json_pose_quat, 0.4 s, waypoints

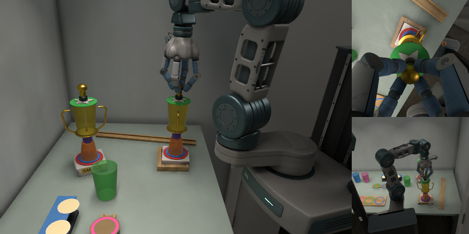R 311 -269 297, -1 0 -100, -83 56 0, 24, tips 0 -22 157, 21 0 157, 0 21 157, -22 0 157. Base. Camera 578 499 553, -29 -86 -41, -95 30 5
{"arm": {"position": [0.311, -0.269, 0.297], "rotation": [0.003, 0.467, -0.884, 0.000], "gripper": 0.024, "thumb": [0.000, -0.022, 0.157], "index": [0.021, 0.000, 0.157], "middle": [0.000, 0.021, 0.157], "ring": [-0.022, 0.000, 0.157]}, "base": [0.000, 0.000, 0.000]}

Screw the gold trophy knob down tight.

{"arm": {"rotation": [0.003, 0.462, -0.887, 0.000], "gripper": 0.037, "thumb": [0.000, -0.028, 0.157], "index": [0.029, 0.000, 0.158], "middle": [0.000, 0.030, 0.158], "ring": [-0.029, 0.000, 0.157]}}
